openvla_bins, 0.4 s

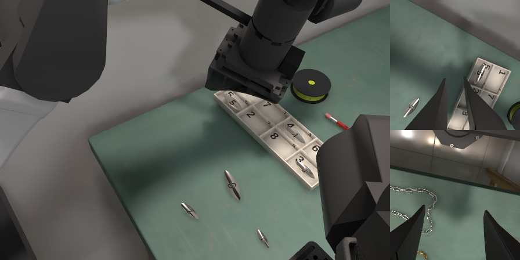R 51 211 287, -3 60 80, -63 -63 45, 75. L 28 -76 581, -18 46 87, 43 -76 49, 22. Camera 1338, 2 -61 -79

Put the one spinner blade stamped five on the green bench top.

128 128 128 128 128 128 255 149 121 163 132 151 179 75
